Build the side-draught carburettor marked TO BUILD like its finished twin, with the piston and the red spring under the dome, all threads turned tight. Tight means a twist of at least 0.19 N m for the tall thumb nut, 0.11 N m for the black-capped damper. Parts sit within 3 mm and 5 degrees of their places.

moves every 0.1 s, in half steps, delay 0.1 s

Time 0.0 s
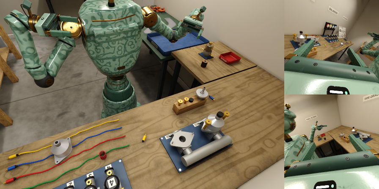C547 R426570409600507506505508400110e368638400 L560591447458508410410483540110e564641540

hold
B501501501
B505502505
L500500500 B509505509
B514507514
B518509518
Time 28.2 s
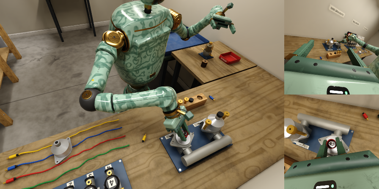C547 R549648323549580465443499418027e449614345 L616591461489508401402483510110e591641551

R498496500
R494478502500500500500
R488462508
R474458510
R458460509500504500500
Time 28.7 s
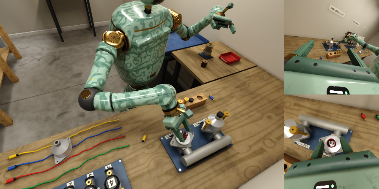C547 R547643324549580465442499418052e447611344 L617591461489508401402483510110e591641551

R426474503500512502500
R400488498500524502500
R382498496502538500500
R376502494502550500497
R372504494502558502500
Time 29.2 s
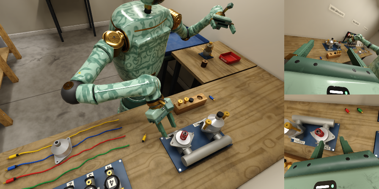C547 R523639324540580455426500433050e426604350 L616591461488508401402483510110e591641551

R372504494500562502500
R372504494500564502500
R370506494502564502500
R372506496502562502500
R370504496502562500500
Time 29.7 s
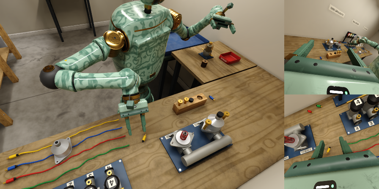C547 R489640322510580441401500483049e409593361 L616591461488508401402483510110e591641551

R370504498500564500500
R370504500500564502500
R372504500502562502500e463470549
R372504500502562500500e469474548
R370504502500564500500
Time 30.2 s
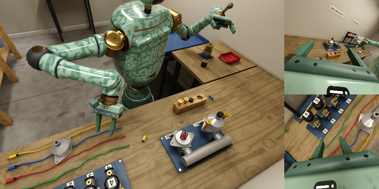C547 R455641322477580445408500539049e398583375 L617591461488508401402483510110e590641551

R370504504500560500500
R378504502502550500500
R388504502500538500500
R408506499500524500500
R434510499500512500500
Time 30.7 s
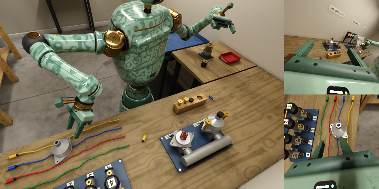C547 R423642322456581461434501575049e392576388 L616591461488508401402483510110e590641551

R462512499
R480512498
R492508498
hold
hold
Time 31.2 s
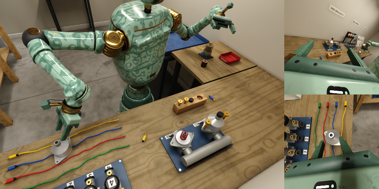C547 R415645322455581462436500577049e391576391 L616591461489508401402483510110e590641551

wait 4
R500500500
hold
hold
R494510494
R488522488
R482530482
